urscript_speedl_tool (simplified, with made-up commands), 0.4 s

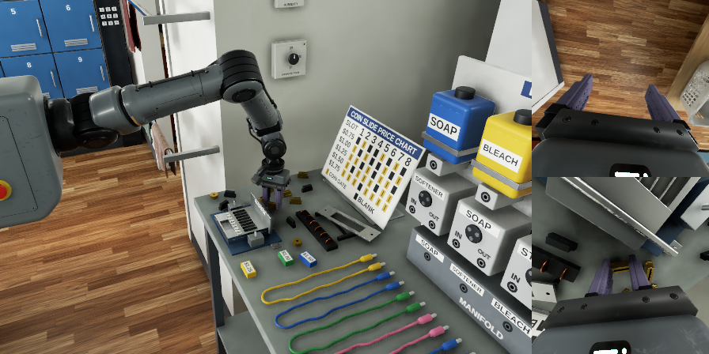R 17 760 1118, -1 100 0, -92 0 40, 31. L -870 752 1265, 0 100 0, -93 0 -37, 94. Base. Camera 786, 0 51 86, 100 1 0

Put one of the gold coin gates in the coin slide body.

right: speedl(in_tool([0.005, 0.005, -0.049, 0.00, 0.00, -0.06]), a=5)
right: rq_move(255)
left: speedl(in_tool([0.000, 0.000, 0.000, 0.00, 0.00, 0.00]), a=5)
left: rq_move(0)
set_base([0.000, 0.000, 0.000])
